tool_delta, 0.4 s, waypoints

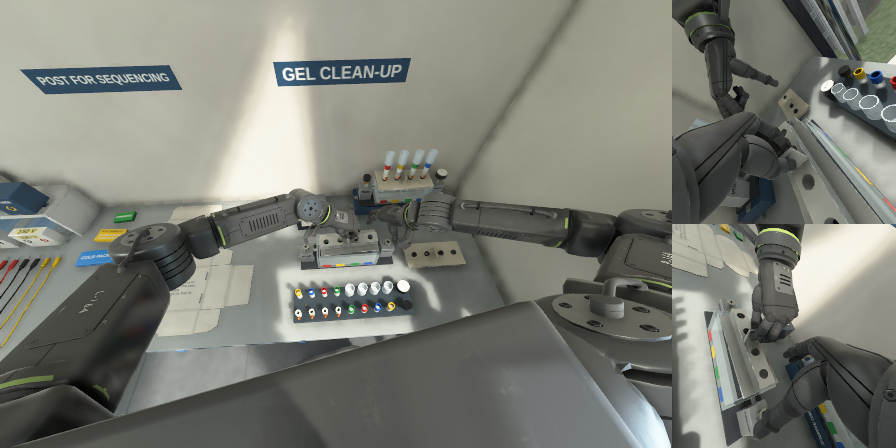R 134 550 341, 0 100 0, -66 0 75, 81, tips 13 -11 103, 20 89 104, 5 90 105, -9 33 56, -18 33 50. L 35 585 349, 9 99 12, -99 10 -5, 1, tips 13 -33 105, 19 -47 105, 5 -47 105, -9 -36 47, -18 -35 43. Base. Head -14 56. Camera 1531, 0 83 56, 100 0 0

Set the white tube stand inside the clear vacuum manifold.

R500500500500500500500t500500500i500500500r500500500l500500500 L506505505500500500499t501487496i499507498m500507496r500500500l501500501
